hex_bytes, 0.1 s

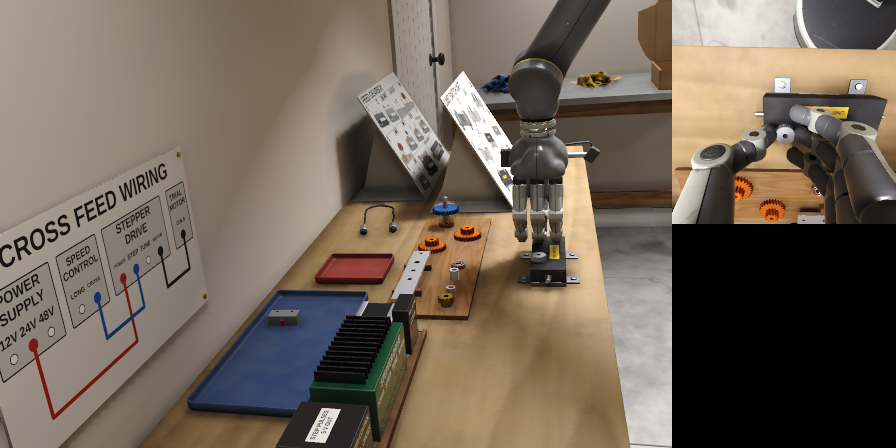R 325 463 1232, 0 100 0, -31 0 -95, 20, tips 0 -21 176, 30 15 176, 0 22 178, -30 15 176. Base. Camera 520, -4 32 95, 99 11 0

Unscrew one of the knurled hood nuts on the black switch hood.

8008008007FF7FB57CF6E800800800800800800800800800800800800800800800
